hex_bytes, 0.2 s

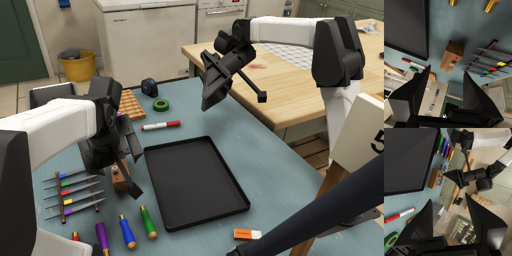R 48 374 614, -76 38 -52, -3 -82 -57, 75. L -164 482 481, -10 82 56, -90 16 -40, 75. Camera 568, 2 60 80, 100 -3 0

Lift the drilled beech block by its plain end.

7EF80D83D81784A7900007FA7C683277F788923000
